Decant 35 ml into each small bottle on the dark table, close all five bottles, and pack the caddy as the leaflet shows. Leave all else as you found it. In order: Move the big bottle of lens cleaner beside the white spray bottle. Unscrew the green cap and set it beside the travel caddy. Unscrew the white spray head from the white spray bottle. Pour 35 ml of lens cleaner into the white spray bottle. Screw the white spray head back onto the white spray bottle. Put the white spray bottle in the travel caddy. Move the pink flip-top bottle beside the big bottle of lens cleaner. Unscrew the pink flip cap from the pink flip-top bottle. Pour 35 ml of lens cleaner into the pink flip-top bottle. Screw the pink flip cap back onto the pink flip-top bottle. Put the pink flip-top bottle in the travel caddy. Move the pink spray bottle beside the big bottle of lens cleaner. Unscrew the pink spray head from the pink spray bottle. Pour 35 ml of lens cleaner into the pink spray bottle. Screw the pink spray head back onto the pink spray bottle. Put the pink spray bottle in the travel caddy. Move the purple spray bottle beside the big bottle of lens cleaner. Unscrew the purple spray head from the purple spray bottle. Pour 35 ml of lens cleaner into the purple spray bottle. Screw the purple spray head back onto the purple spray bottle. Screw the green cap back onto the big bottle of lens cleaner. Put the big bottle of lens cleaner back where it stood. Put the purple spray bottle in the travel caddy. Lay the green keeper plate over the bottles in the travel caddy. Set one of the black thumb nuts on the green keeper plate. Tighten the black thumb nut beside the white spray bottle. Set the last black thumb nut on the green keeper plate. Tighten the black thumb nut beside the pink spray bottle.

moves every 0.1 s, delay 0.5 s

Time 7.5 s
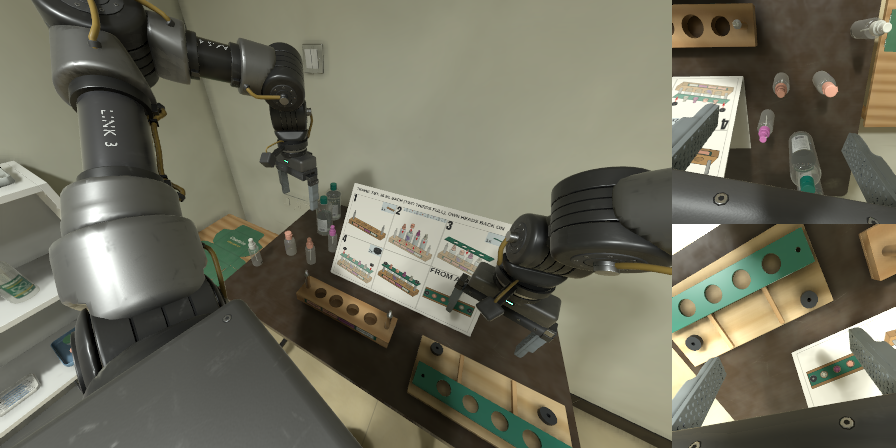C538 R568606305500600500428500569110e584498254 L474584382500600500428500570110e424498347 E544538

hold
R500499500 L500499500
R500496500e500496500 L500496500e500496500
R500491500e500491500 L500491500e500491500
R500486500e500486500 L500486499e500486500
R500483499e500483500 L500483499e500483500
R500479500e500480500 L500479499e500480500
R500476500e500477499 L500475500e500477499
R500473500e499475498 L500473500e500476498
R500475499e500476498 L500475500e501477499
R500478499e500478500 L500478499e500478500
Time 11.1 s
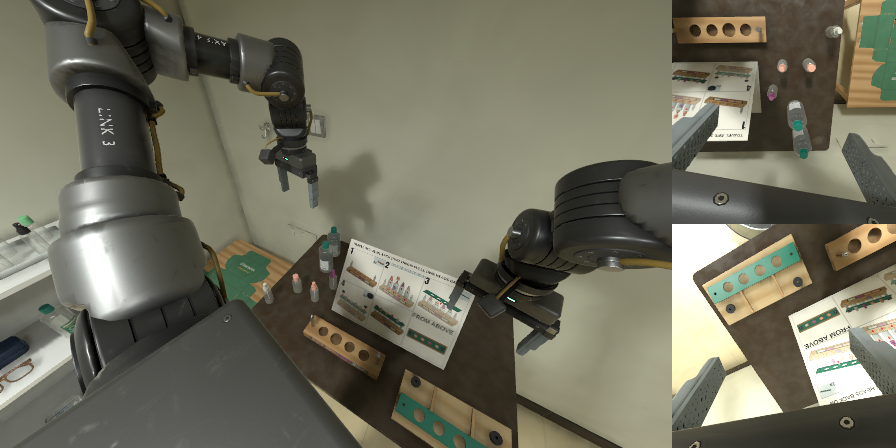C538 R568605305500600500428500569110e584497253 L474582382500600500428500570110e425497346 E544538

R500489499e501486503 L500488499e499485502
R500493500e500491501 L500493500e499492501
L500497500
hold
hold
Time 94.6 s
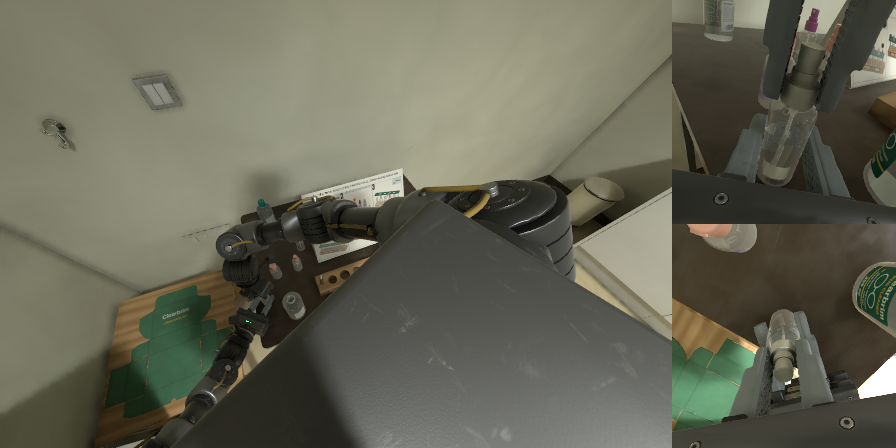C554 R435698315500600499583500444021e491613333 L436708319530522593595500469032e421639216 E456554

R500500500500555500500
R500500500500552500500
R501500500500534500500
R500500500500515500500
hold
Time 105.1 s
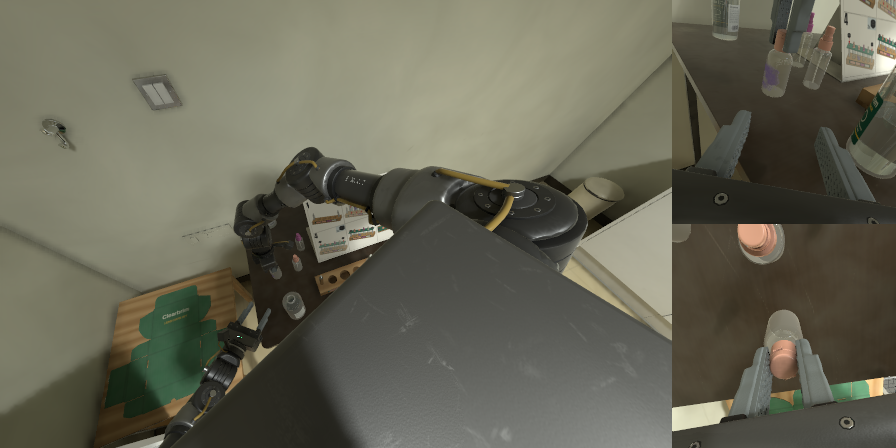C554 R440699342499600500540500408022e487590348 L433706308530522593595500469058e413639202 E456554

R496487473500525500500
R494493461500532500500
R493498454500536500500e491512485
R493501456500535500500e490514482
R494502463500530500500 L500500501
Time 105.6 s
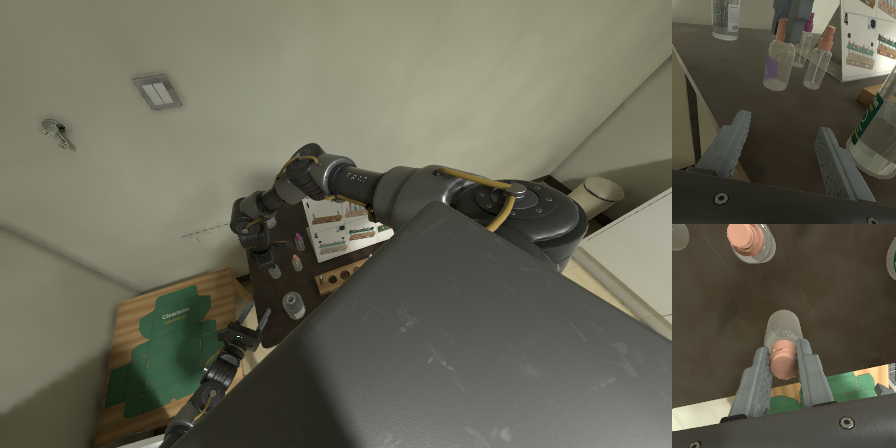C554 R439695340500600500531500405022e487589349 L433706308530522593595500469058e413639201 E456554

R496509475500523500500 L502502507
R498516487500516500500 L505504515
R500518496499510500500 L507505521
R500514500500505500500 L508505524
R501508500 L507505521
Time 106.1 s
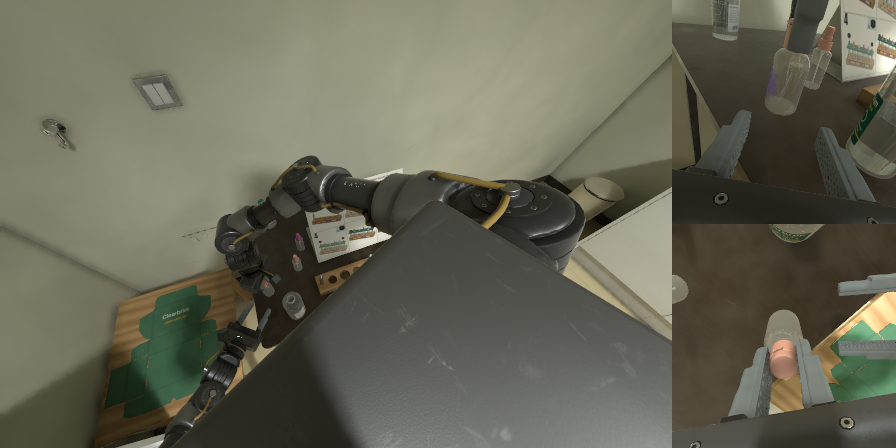C554 R436693321500600500474500403022e484593345 L433706308530522593595500469058e413639202 E456554

R500502500 L506503516500500500469
L502502508
hold
hold
R501501500499500500500
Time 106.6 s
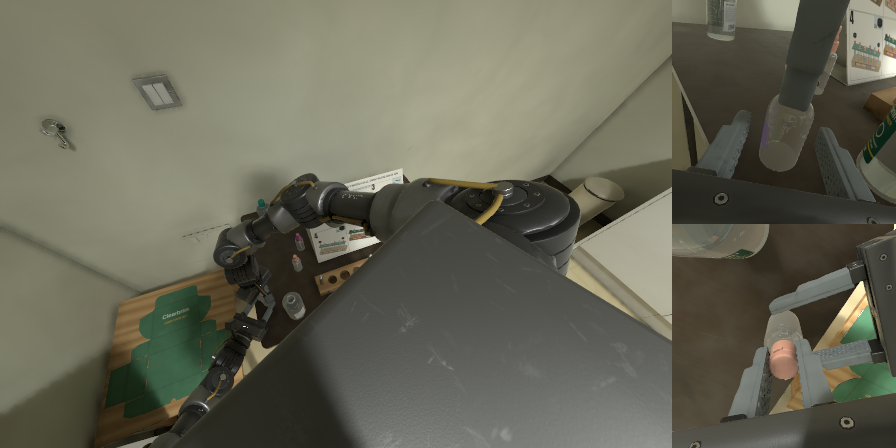C554 R435699315500600500453500412022e483600338 L436708317530522593595500469058e419639213 E456554

hold
hold
hold
R500500499500479499500
R500500499500457499500
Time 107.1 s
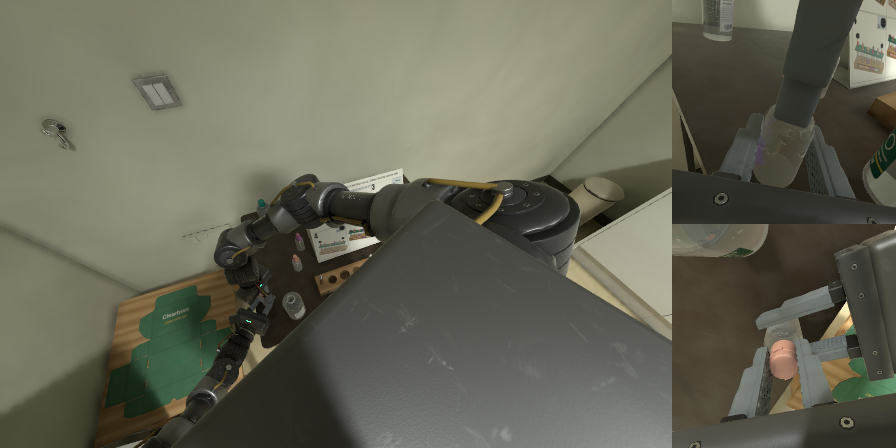C554 R435699316500600500454500411022e483600338 L436709320530522593595500469037e421639217 E456554

R501500499500446500500e488484501 L500500500
R501500500500445500500
R501500500500445499500
R501500500500445499500
R501500500500446500500e486484497
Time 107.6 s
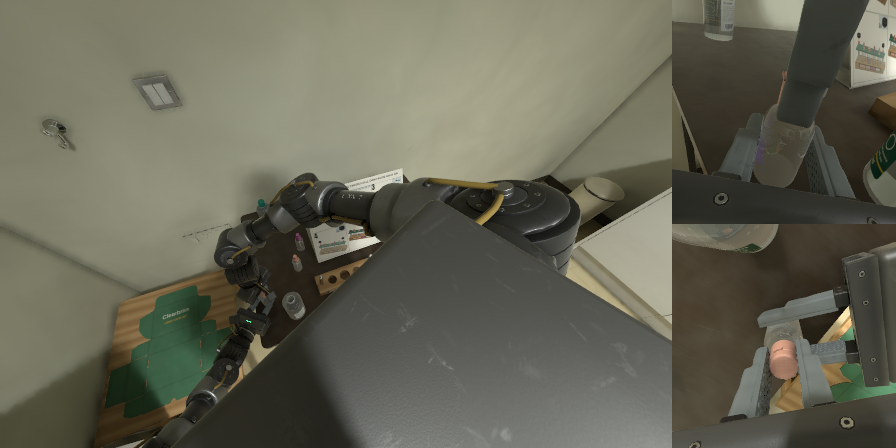C554 R435699315500600500471500404022e483600338 L436709319529522593595500470037e421639216 E456554

R501500500500445500500e491488498
R500500500500446500500e495496498
R500500500500446500500e498499499
R500500500500445500500e500500500
R500500499500446500500e501501500
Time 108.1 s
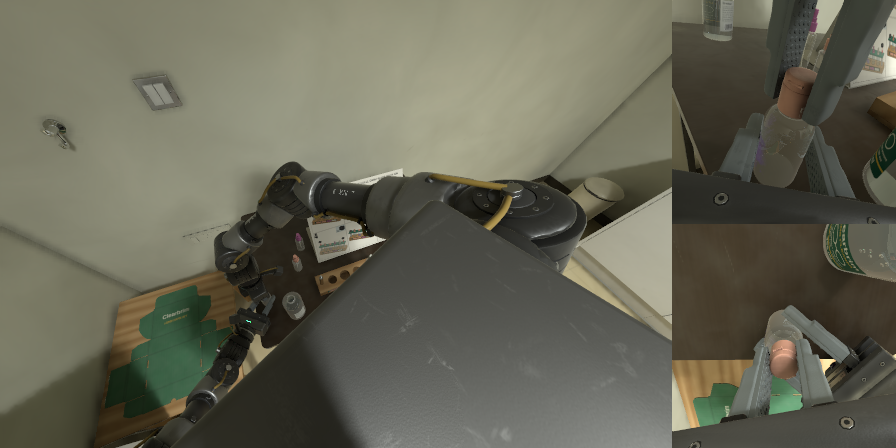C554 R435699316500600500563500422022e478592339 L436709320530522593595500469037e421639217 E456554

R500500499500446500500e501501500
R500500499500445500500e500501500
R501500500500446500500e499499500
R501500500500446500500e501500501
R500500500499446500500e501501501
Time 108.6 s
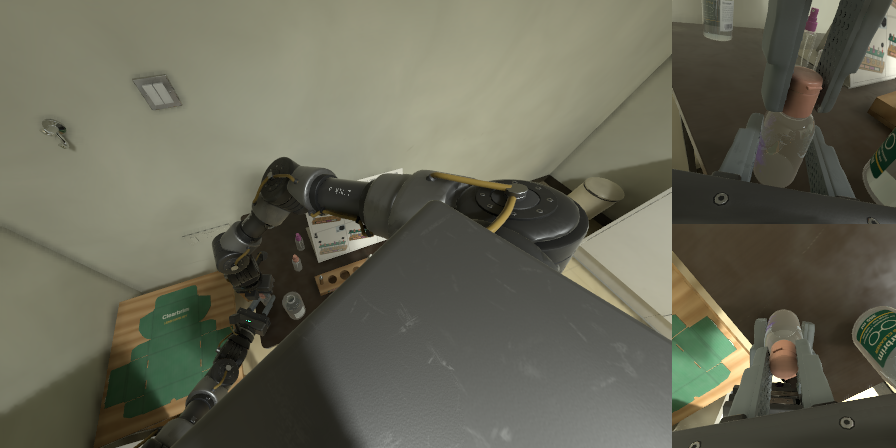C554 R435699316500600500598500518022e475589338 L437708320530522593595500469037e421639216 E456554

R500500500499446500500e501501501
R500500499500446500500e501500500
R500500499500445500500e500499500
R500500499499445500500e500499500
R501500500499446500500e500500501
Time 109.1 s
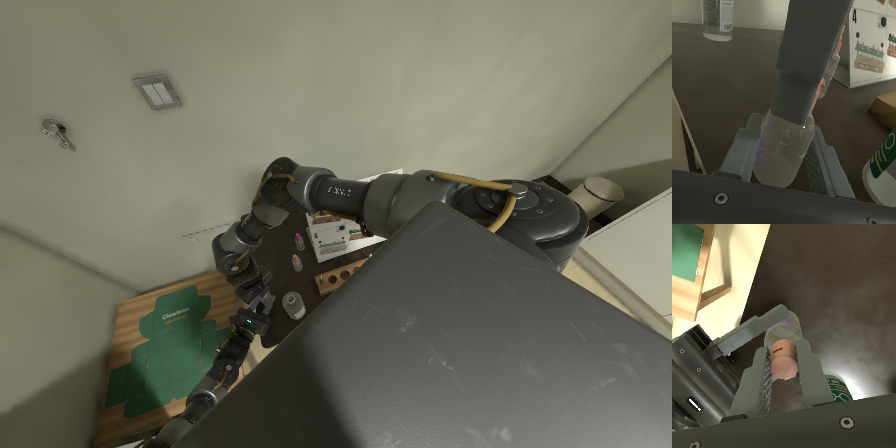C554 R435699316500600500540500592022e475588338 L437708320530522593595500469037e421639216 E456554

R501500500499446500500e501502501
R501500500499445500500e502502502
R501500500500445500500e498498500
R501500500500450500510
R500500500500468499500
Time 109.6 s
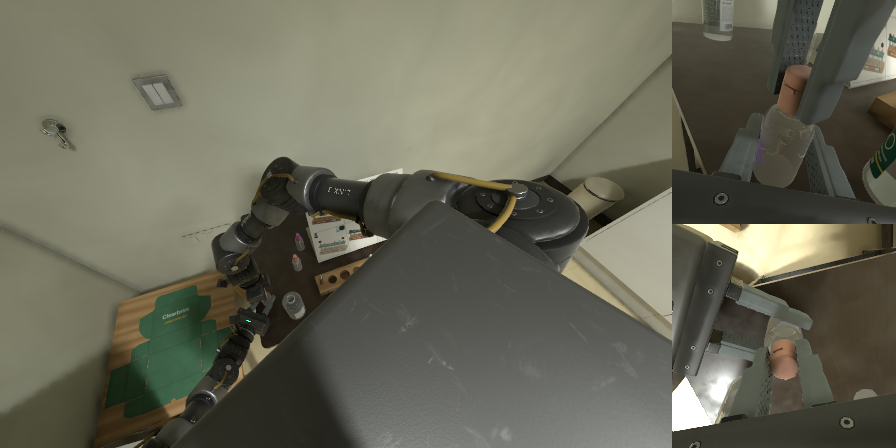C554 R435699316500600500447500585022e475588338 L437709320530522593595500469037e421639217 E456554

R500500500499487499500
hold
hold
hold
R500500500500504500500
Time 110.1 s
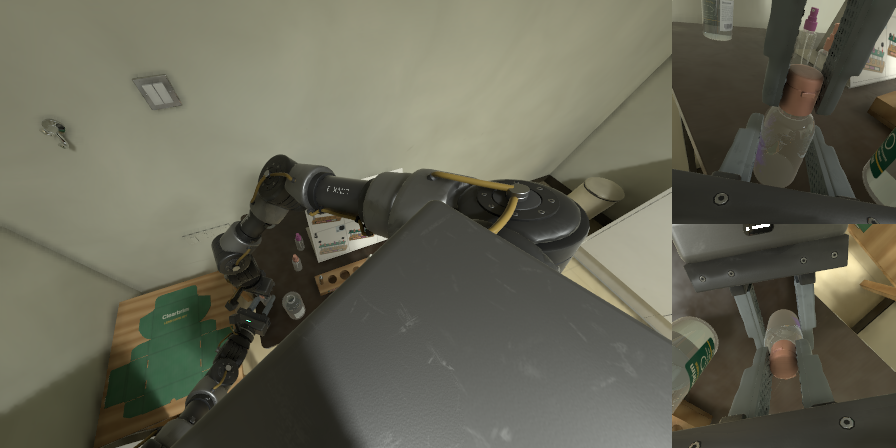C554 R435698315499600500402499518022e474587338 L436708320530522593595500469037e420639216 E456554

R500500500500522500500
R500500500500542500500
R500500500500552500500
R500500500500554500500
R500500500500554500500
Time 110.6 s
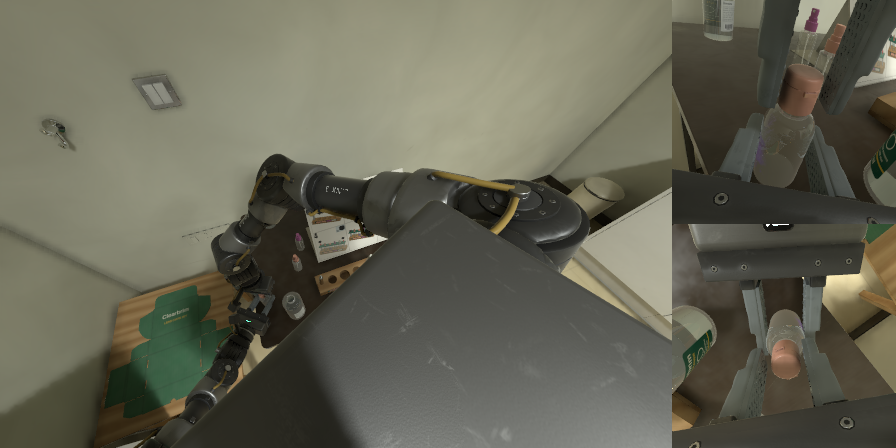C554 R435699315500600500401500515032e473586338 L436708320530522593595500469037e420639216 E456554

R500500500500555500500
R500500499500555500500
R500500500501554500500
R500500500501554500500
R500500500500554500500
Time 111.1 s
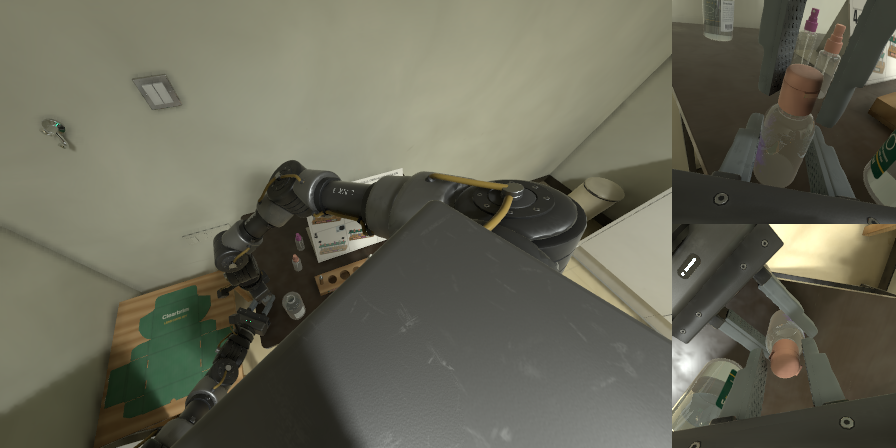C554 R435698315500600500448500585032e479593339 L436708320530522593595500469037e421639216 E456554

R500500500500555500500
R500500500500555500500
R500500500500555500500
R500501500500555500500
R500501500500554500500
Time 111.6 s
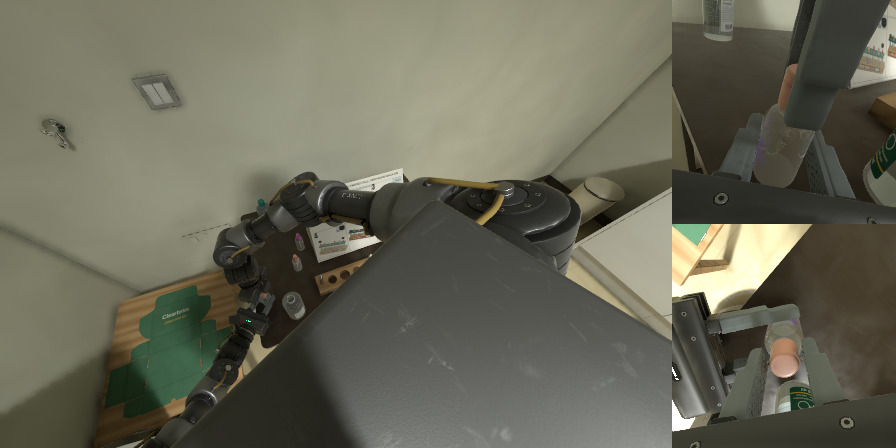C554 R435698315500600500542500591032e484601338 L436708320530522593595500469037e421639216 E456554

R500500500500551500500
R500500500500533500500
hold
hold
R499499499500500500481
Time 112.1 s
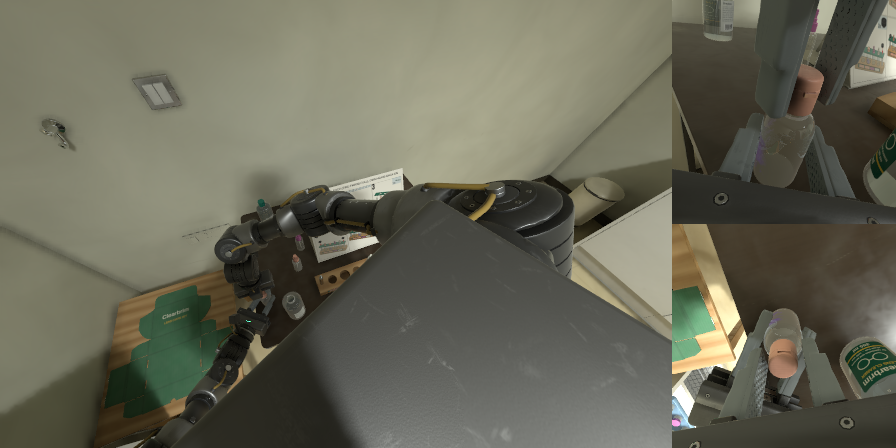C554 R435699316500600500597500525032e487607337 L436708320530522593595500469037e421639216 E456554

hold
R500500500
hold
hold
hold
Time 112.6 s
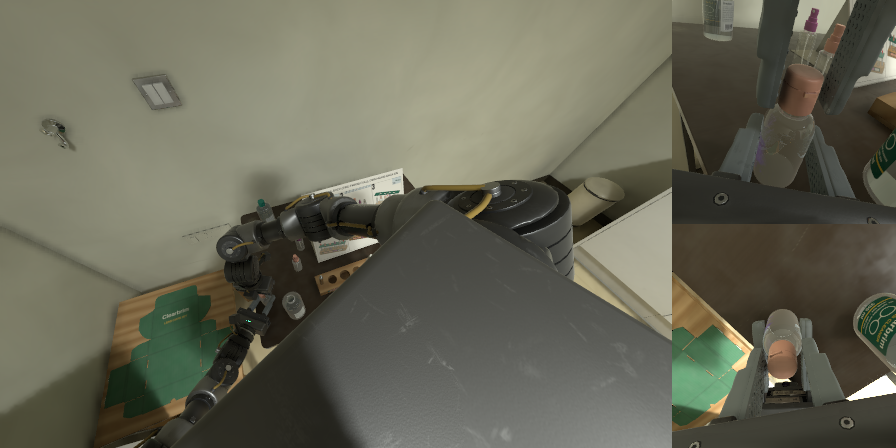C554 R435699315500600500599500486032e489610335 L436708320530522593595500469037e421639216 E456554

hold
hold
R500500500501478500500
R500500500501456500500
R500500500500446500500
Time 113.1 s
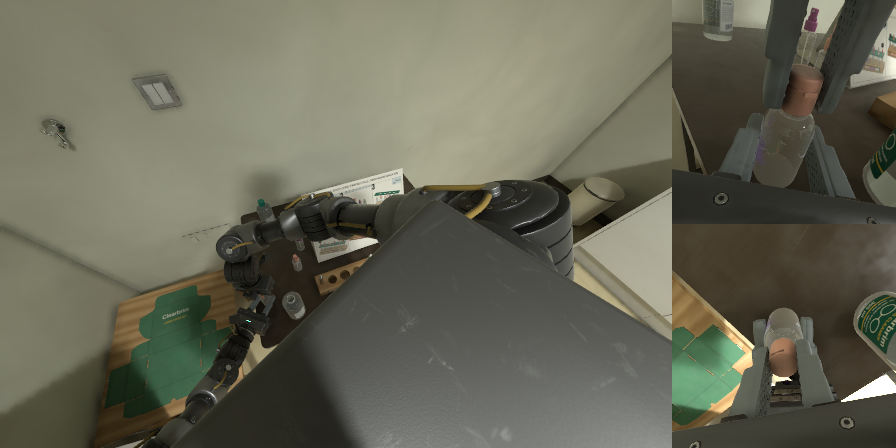C554 R435698315500600500599500486022e489610335 L436708320530522593595500469037e421639216 E456554

R500499500500446500500
R500499500500446500500
R500499500500445500500
R500499500500445500500
R500499500500445501500
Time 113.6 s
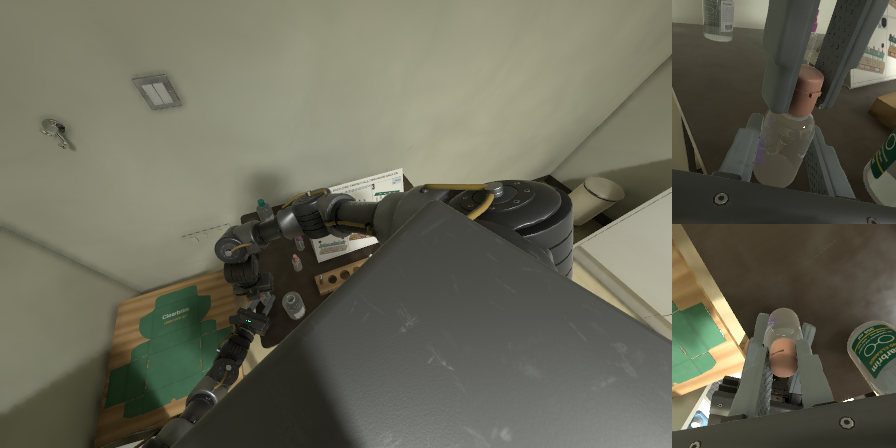C554 R435698315500600500597500526022e488608336 L436708320530522593595500469037e421639216 E456554

R500498500500445501500
R500498500500445500500
R499498499499446500500
R499498499499446500500
R500498499499445500500
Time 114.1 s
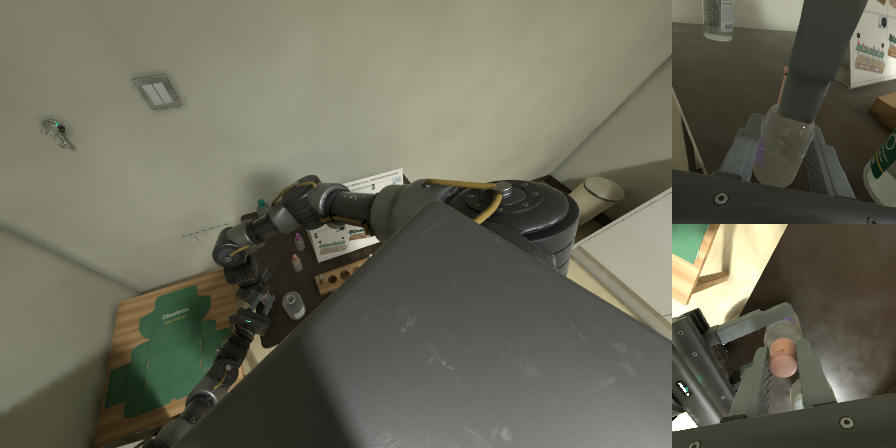C554 R435698315500600500533500594022e484601338 L436708320530522593595500469037e421639216 E456554

R500498499499445500500
R500497499499445500500
R500497499499449500500
R500498499499467500500
R501500500500487500500
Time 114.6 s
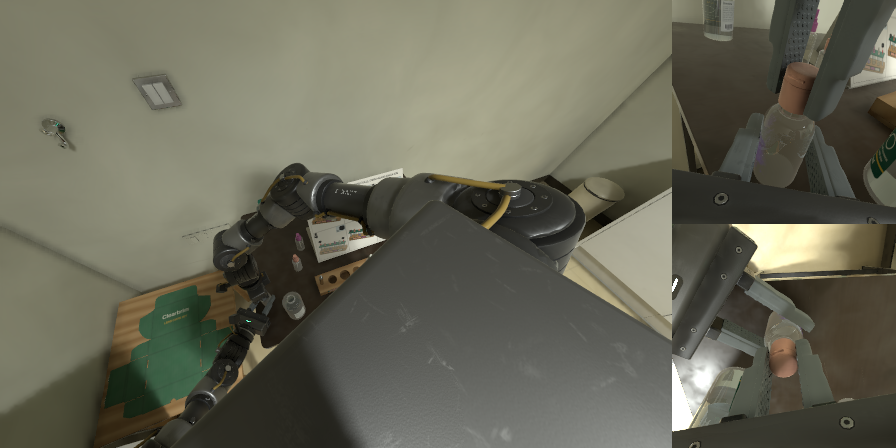C554 R435698316500600501440500580022e479593339 L436708319530522593595500469037e420639216 E456554

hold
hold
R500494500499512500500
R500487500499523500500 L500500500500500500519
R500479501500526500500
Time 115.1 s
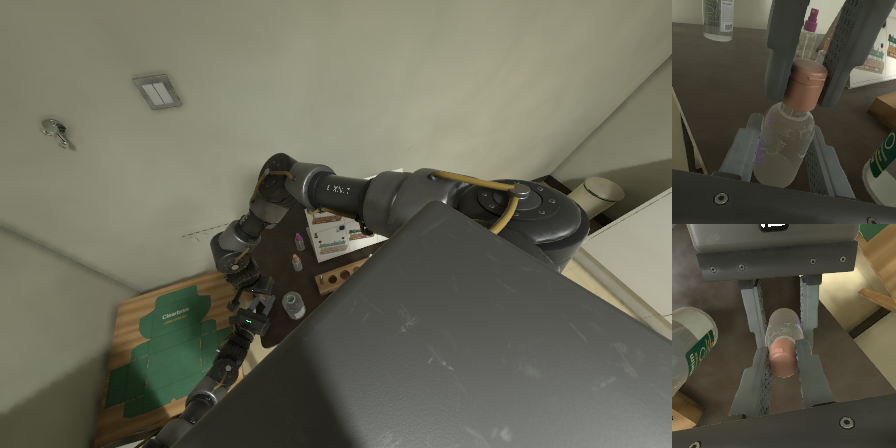C554 R435697315500600500401500514022e474586339 L436708319530521593595500469037e421639216 E456554

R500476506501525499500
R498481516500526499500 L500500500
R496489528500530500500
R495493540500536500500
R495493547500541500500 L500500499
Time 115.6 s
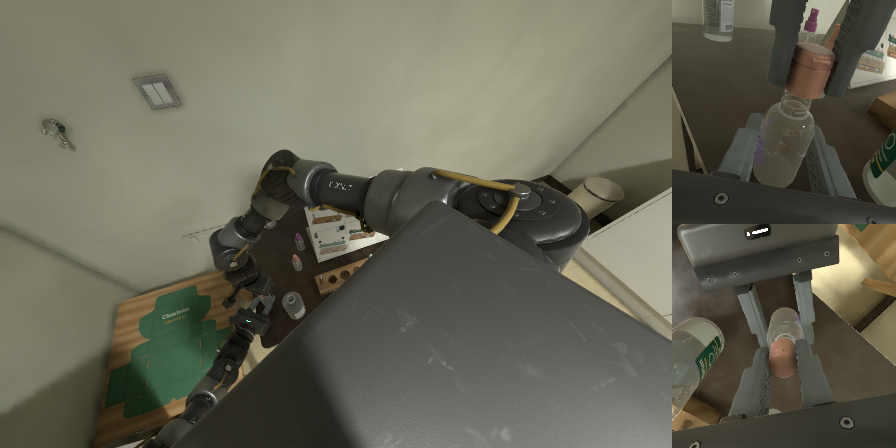C554 R435693315499600500407500537023e476585341 L436708319530522593595500469052e421639216 E456554

R494493550500543500500 L497498491
R494493550500544500500 L494495481
R494493548501543500500 L492493470
R494494543501539500500 L493491466500500500527
R496496534501530500500 L503491468
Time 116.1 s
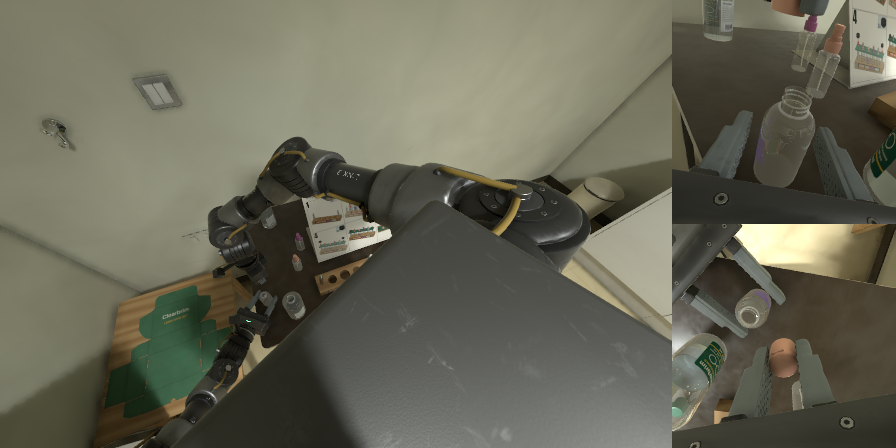C554 R433686331500600500444500583022e481583348 L436708319530522593595500469056e421639216 E456554

R497497524501521500500 L517490476
R499498514501511501500 L532490482
R500499505500504501500 L541489485
L544489486
L541490487
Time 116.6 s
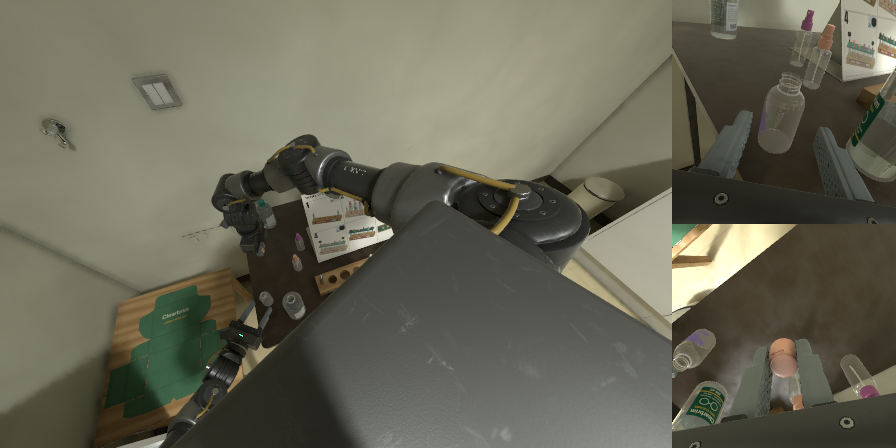C554 R431683354500600500511500599022e483583349 L434705306530522593595500469066e412639199 E456554

L532492490
L523495493
L512497497
hold
hold
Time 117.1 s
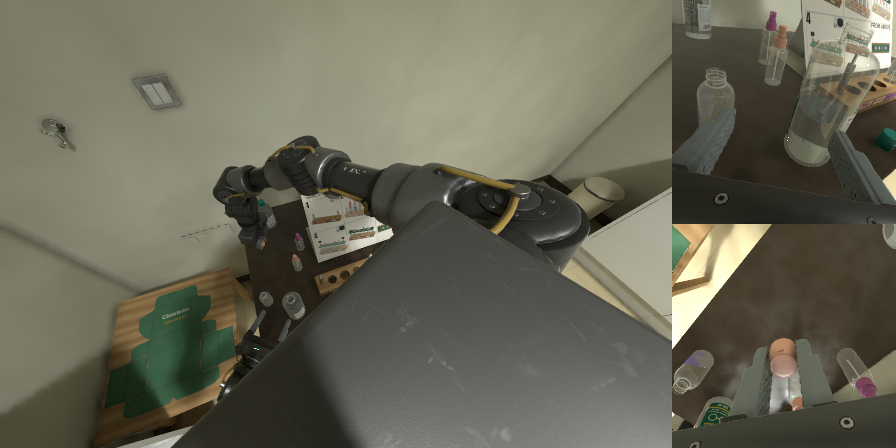C554 R430682358499600500521500598022e483583349 L453700297530522593595500469083e416641188 E456554

hold
L503502509
L507505520
L510506529
L510507531
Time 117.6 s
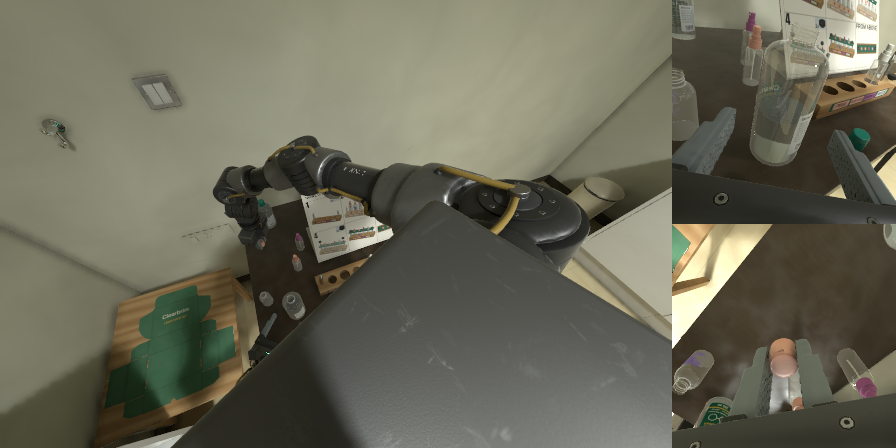C554 R430682357499600500521500598022e483583349 L459698296530522593595500469083e419642186 E456554

L509506528
L506505522500499500500
L503503512
L501501504
hold
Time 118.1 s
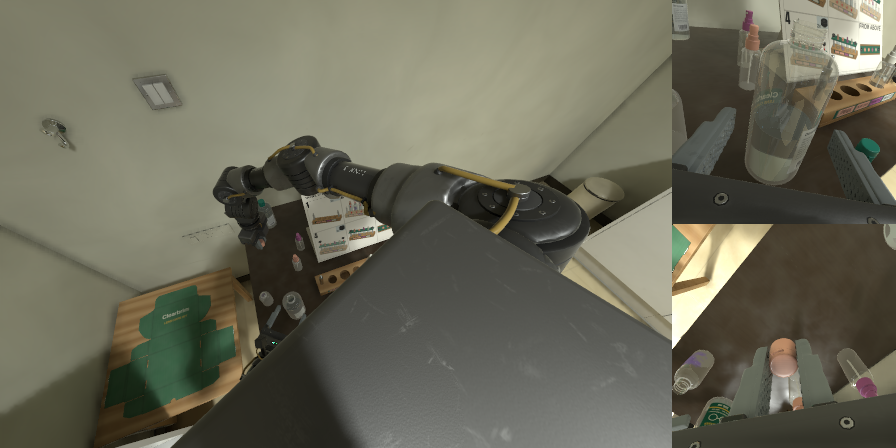C554 R430682358499600500521500598022e483583349 L462700304530522593595500469083e422643193 E456554

L500499500500500500473
hold
hold
hold
hold
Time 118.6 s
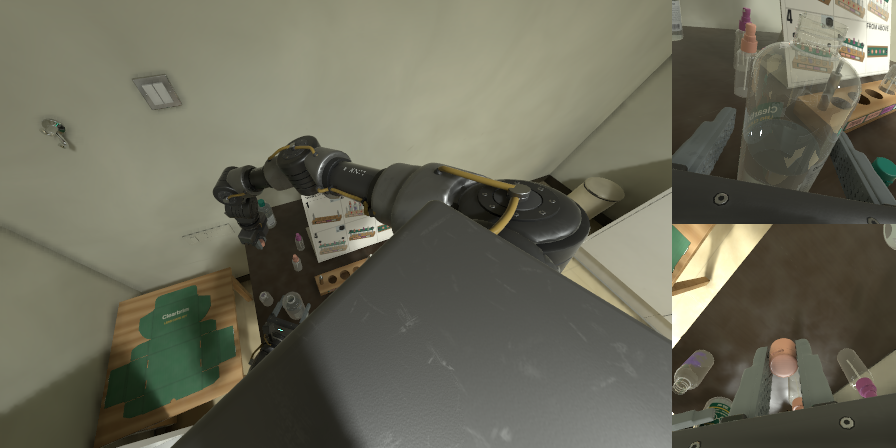C554 R430682358499600500521500598022e483583349 L465702312529522593595500470083e428644202 E456554

hold
L500492500498500493500
L499484500495500485500
L498483500494500480500
L497488500494500478500
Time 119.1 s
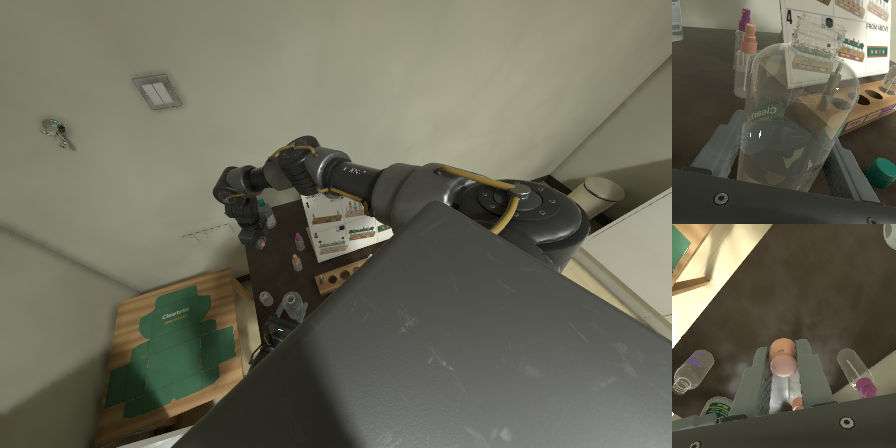C554 R430682358499600500521500598022e483583349 L465702312529522593595500470062e428644202 E456554

L498492500493501478500
L497493501493501478500
L496494501493500477500
L496495501493499477500
L496495501493500478500
